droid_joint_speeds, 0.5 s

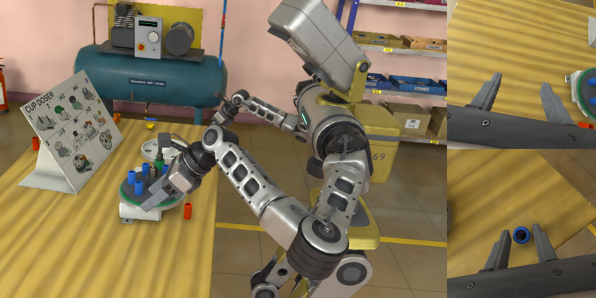R joints -18 41 39 98 -137 69 3, 361 -605 40, 53 -26 -81, -44 -90 0, 34. L joints 68 69 -57 127 -121 78 51, 479 260 241, 67 -6 -74, -9 -100 0, 60. Torso joints 425. Base. Camera 363 1054 761, -4 -90 -44, -100 0 9

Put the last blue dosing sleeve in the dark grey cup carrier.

[0.00, 0.00, 0.00, -0.01, 0.00, 0.00, 0.00, 0.76, 0.00, 0.00, 0.00, 0.00, 0.00, 0.00, 0.00, 0.45, 0.000, 0.000, 0.000, 0.000]
